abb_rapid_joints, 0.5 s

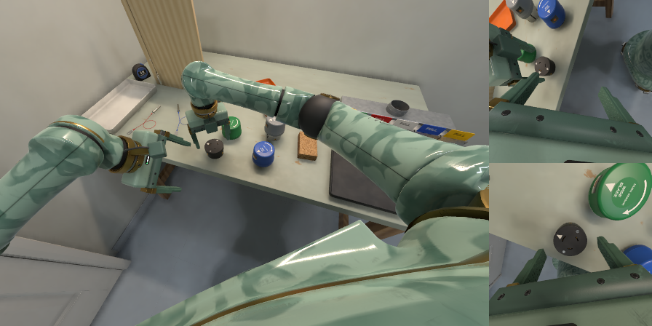R joints 75 14 -68 73 104 -120 94, 556 -77 69, -1 -1 -100, 0 -100 1, 92. L joints 61 35 -59 121 92 -90 150, 441 32 137, 17 -55 -82, -73 49 -48, 107. Torso joints 296. Camera 149 -26 519, 52 -21 -83, -37 -93 0
T_ROB_R: MoveAbsJ [74.6,13.6,-68.1,72.6,103.6,-120.2,93.7], vmax, fine, tool0;
T_ROB_R: g_MoveTo 92.0;
T_ROB_L: MoveAbsJ [60.5,34.7,-58.5,120.5,92.1,-90.2,150.1], vmax, fine, tool0;
T_ROB_L: g_MoveTo 107.0;
Set_torso [295.6];

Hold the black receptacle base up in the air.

T_ROB_R: MoveAbsJ [70.9,12.5,-67.9,69.7,97.3,-114.8,88.3], vmax, fine, tool0;
T_ROB_R: g_MoveTo 52.0;
T_ROB_L: MoveAbsJ [53.7,35.7,-51.6,116.3,89.4,-77.6,150.6], vmax, fine, tool0;
T_ROB_L: g_MoveTo 103.0;
